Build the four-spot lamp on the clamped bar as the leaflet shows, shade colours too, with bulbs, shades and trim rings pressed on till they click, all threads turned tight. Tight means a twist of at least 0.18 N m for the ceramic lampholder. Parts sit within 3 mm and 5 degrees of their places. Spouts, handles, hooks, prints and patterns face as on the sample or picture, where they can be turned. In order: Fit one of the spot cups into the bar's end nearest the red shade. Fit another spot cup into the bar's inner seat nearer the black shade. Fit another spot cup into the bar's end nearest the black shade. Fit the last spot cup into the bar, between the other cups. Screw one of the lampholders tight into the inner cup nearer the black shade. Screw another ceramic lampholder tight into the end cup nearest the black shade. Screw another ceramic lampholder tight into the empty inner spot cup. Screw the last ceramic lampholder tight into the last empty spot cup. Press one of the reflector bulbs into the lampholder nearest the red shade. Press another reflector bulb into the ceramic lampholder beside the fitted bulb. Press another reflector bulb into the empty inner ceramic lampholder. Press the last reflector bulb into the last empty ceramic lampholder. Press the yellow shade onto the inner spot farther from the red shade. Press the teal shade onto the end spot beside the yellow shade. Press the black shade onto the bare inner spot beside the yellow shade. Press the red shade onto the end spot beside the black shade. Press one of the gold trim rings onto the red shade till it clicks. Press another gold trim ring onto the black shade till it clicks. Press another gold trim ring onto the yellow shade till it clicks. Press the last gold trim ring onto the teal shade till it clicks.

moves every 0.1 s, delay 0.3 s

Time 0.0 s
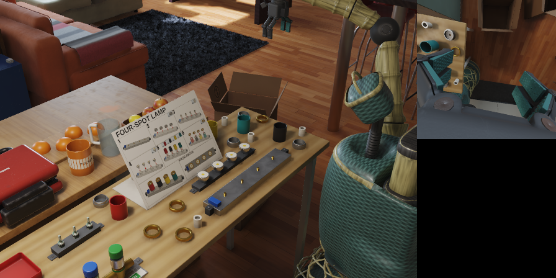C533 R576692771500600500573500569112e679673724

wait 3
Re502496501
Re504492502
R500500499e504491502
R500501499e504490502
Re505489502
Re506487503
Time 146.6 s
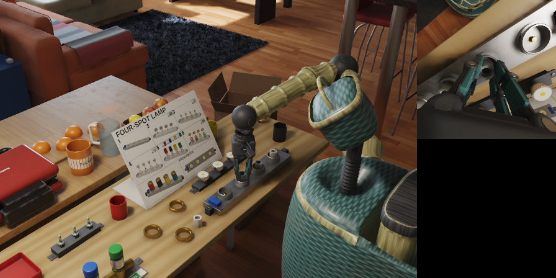C533 R531762604500600500401500517024e628690673

R499499499500552501500
R499499499501552500500e501486494
R499499499501552500500
R499499499501552501500e501485493
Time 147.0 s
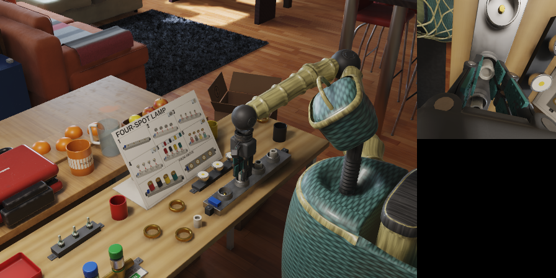C533 R531762604500600500442500581024e629684670

R499499499501552500500
R499499499501552500500e500484492
R499499499501552500500
R499499499501551500500e499483491
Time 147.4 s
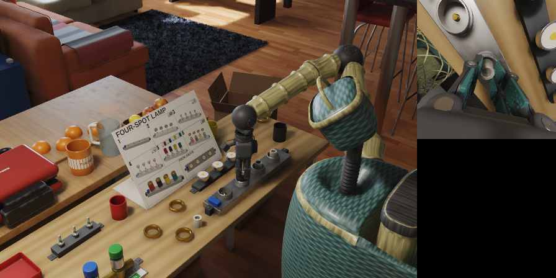C533 R531762604500600500516500599024e629678667

R499498499501552500500
R499498499501552500500e499481489
R499498499501552500500
R499498499501552500500e498480488
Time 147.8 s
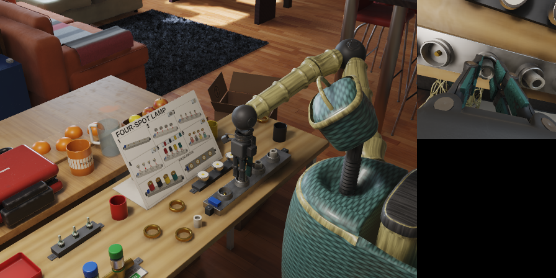C533 R531762603500600500581500559024e630671663

R499498499501552500500
R499498499500552500500e498478485
R499498499500552500500e499478484
R499498499500548500500e498479484
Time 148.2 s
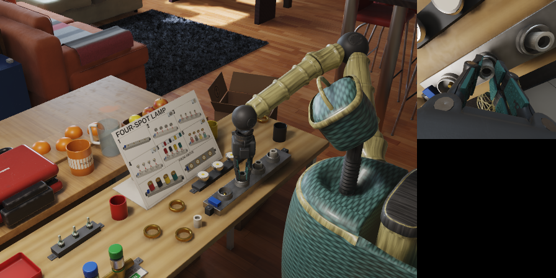C533 R531762603500600500599500485024e629662658

R499498499500530500500
hold
R499498499500501500500
hold
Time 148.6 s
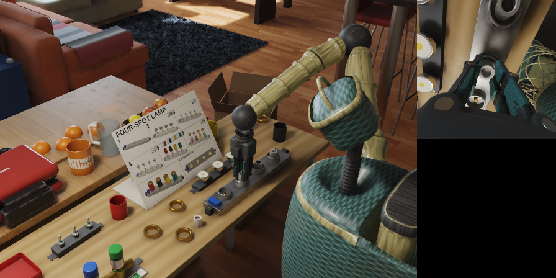C533 R531762603500600500570500429024e629654652

R499498499500500500513
hold
hold
hold
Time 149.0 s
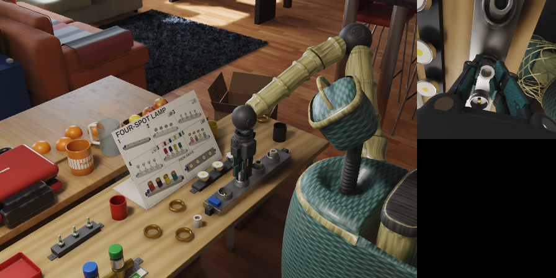C533 R531762603500600500569500428029e629654652

R500500500500496500500
R500500500500478500500e502511509
R501500500500459500500e503521515
R501500500500450500500e502523516
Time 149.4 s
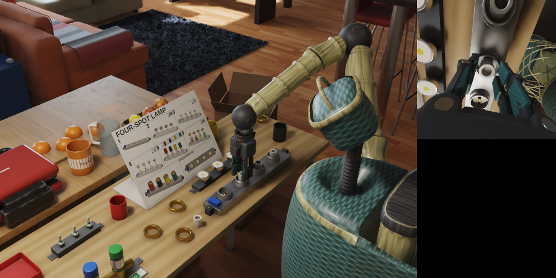C533 R531761603500600500571500429037e629654652

R500500499500449500500e500522515
R499500499500448500500e499521514
R499500500500448499500e500520513
R500500500500448500500
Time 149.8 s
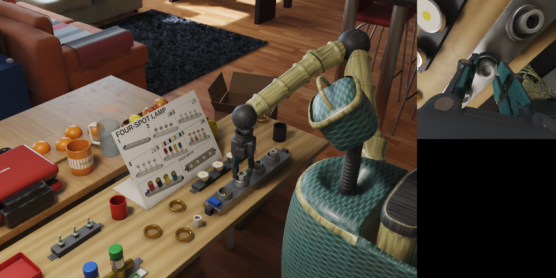C533 R531761603500600500599500490037e630663659

R500500499500449500500e500519511
R500500499500449500500
R499501500500448499500e498518511
R500500500500448499500
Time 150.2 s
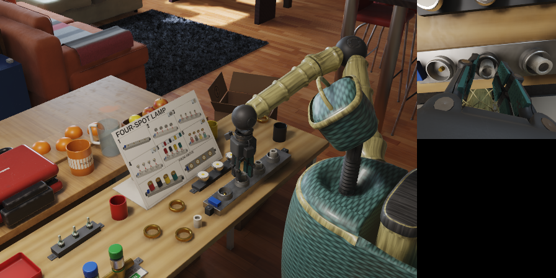C533 R531761603500600500578500563037e630671664

R500500499500448500500e500516508
R500500499500448500500
R500500500500449500500e499515507
R499499500500449500500
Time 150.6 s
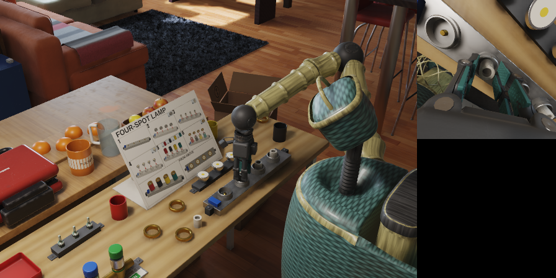C533 R531761603500600500511500599037e629679668

R500500500500448499500e498515507
R500500500500448499500
R500501499499448500500e499515506
R500500499499449500500
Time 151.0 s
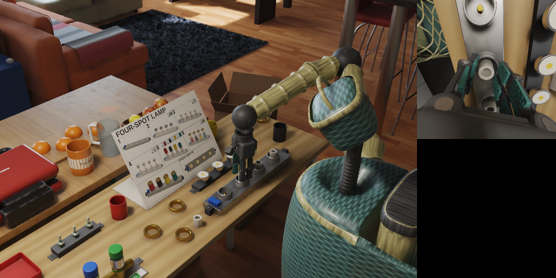C533 R531761603500600501438500578037e629685670

R500500500500449500500e498513505
R499500500500448500500
R500500499500448500500e498513504
R500499499500448500500
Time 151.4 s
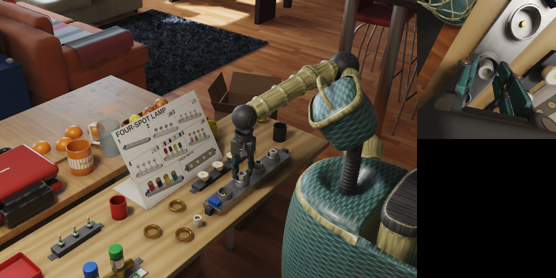C533 R531761603500600500401500512037e628690673

R500500500500449500500e498512504
R500500500500449500500
R500501500500448500500e499513504
R500500500500448500500
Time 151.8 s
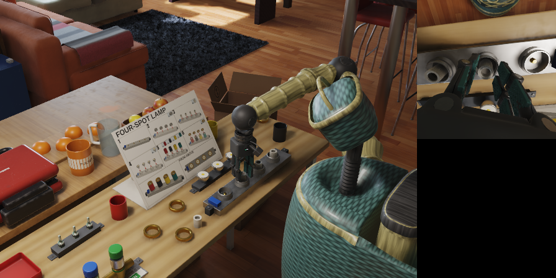C533 R531761603500600500421500439037e627695675

R500500499500448499500e496511503
R499500499500448499500
R499500499500452500463e498511503
R500500500500470500500
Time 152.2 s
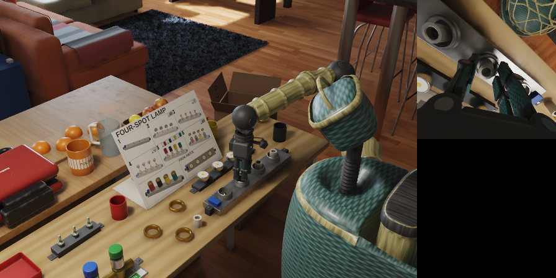C533 R531761603500600501497501400037e627700676

R501501500500489500500
R500501499
hold
hold
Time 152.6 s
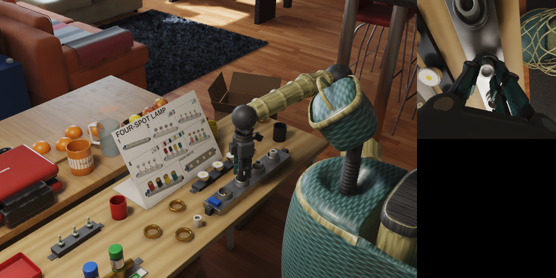C533 R531761603500600501533501406024e626703677

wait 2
R500501499500522500500
R500501499500544500500e501491498
R500501499500552500500
R500501499500553500500e501490497
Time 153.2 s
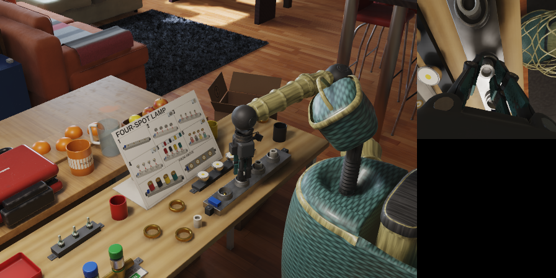C533 R531761603500600501521501402024e626702676

R500501499500553500500
R500501499500552501500e503491497
R500501498500552500500
R500501498500552500500e501490497
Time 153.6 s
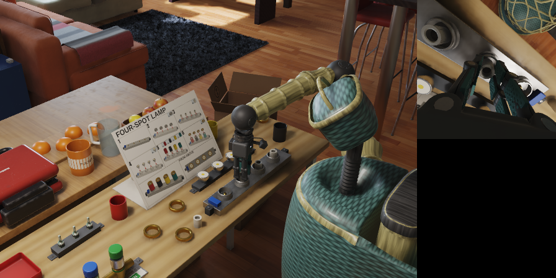C533 R531761604500600500446500416024e627697675

R500501498500552500500
R500501498500553500500e501489496
R499501498500553500500
R499500498500552500500e500489496
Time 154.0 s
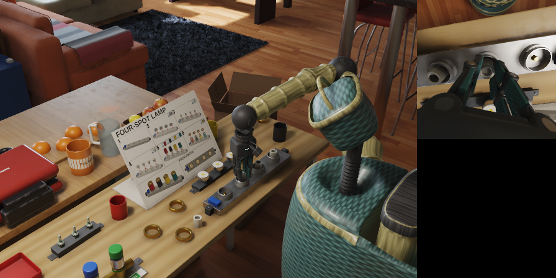C533 R531762604500600500401500487024e628693674

R499500498500552500500
R499500498500552500500e500488495
R499500498500553500500
R499500498500553500500e500487494
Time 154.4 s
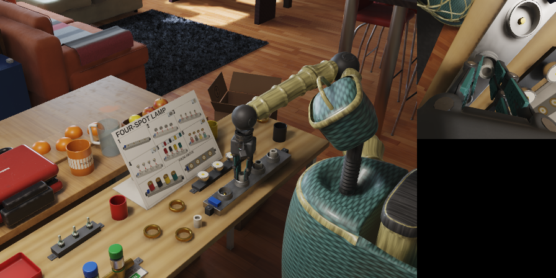C533 R531762604500600500415500552024e629688672

R499500498500552500500
R499500499500552500500e500486493
R498500499501552500500e500486494
R498500499501553500500
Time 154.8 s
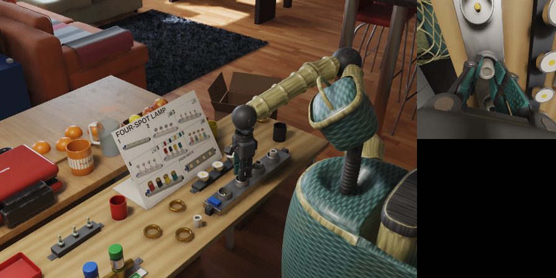C533 R531762604500600500486500599024e629682669

R498500499501552500500e500482492
R499500499501553501500e500484492
R499500499501553501500
R499500499501552500500e499481489
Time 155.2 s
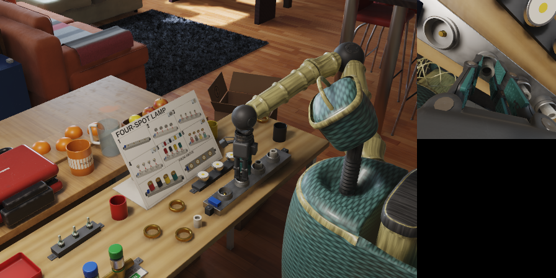C533 R531762603500600500551500586024e629675666

R499500499500552500500
R499500499500552500500e499481488
R499500499501552500500e498481488
R499499499501552500500
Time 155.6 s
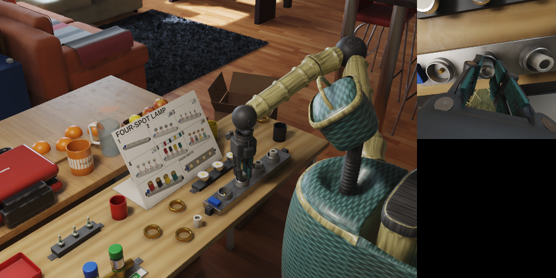C533 R531762603500600500597500524024e630668661

R499499499500552500500e498477484
R499499499500548500500e498480486
R500499500500530500500
hold
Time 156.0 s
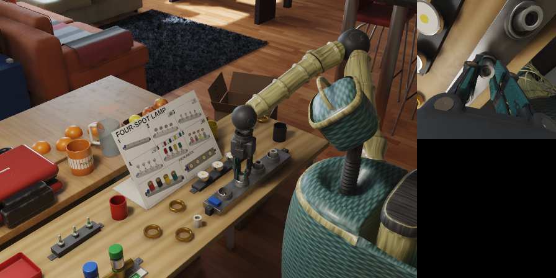C533 R531762603500600500586500449024e629659655

hold
hold
R500499499500500500513
hold
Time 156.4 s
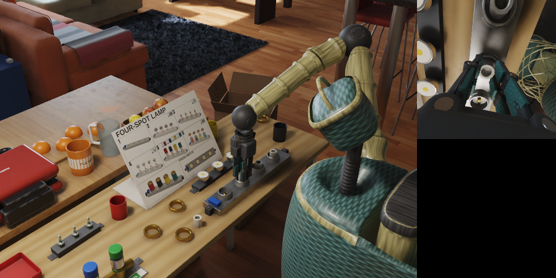C533 R531762603500600500569500428024e629656653

hold
R500500500
R499500500500488500500
R499500500500467500500e500515511
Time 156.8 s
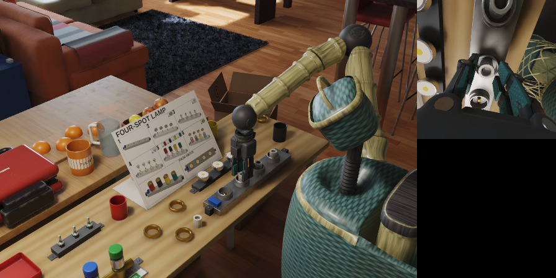C533 R531762603500600500569500428037e629655653

R500500500500452500500e502522516
R500501500500448500500e501524517
R500500499500447500500
R500500499500447500500e500520512
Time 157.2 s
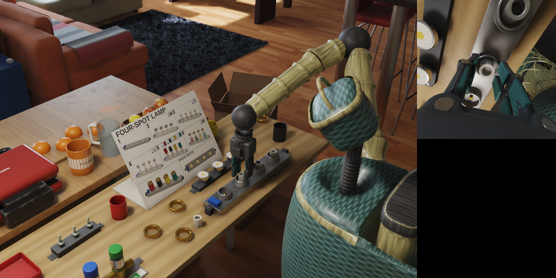C533 R531762603500600500593500463037e629661657

R500500500500447500500e500521512
R500501500500447499500e499521513
R500500500500447500500
R499500499500447500500e500517510
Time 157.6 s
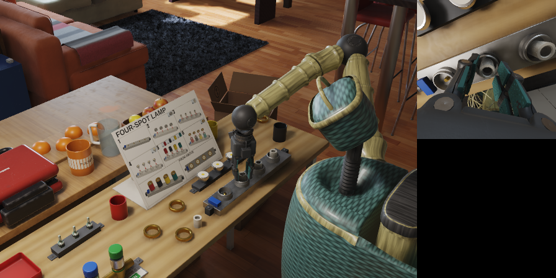C533 R531762603500600500591500541037e630670663

R500500499500447500500
R500501500500447499500e499516509
R500500500500447499500
R499500499500447500500e499516508
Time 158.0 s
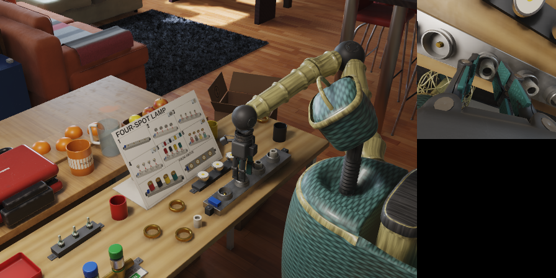C533 R531762603500600500535500594037e629677667

R499500499500447500500
R500500500500447500500e499515506
R500500500500447500500
R500500500500447500500e500514506
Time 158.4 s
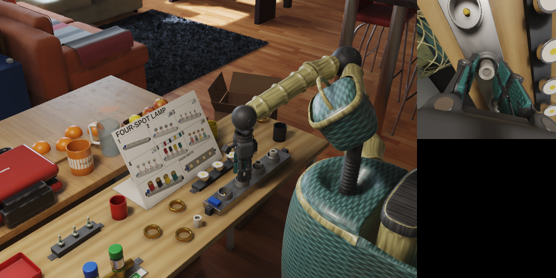C533 R531762603500600500457500590037e628684670

R500500499500447499500
R500500499500447499500e498514506
R499500499500447500500
R500500500499447500500e499513504
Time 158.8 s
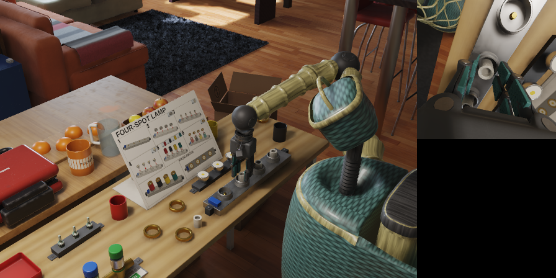C533 R531762603500600500405500532037e628689672

R500500500499447500500
R500500500500447500500e498513504
R500500500500448500500
R500500499500447500500e498512504
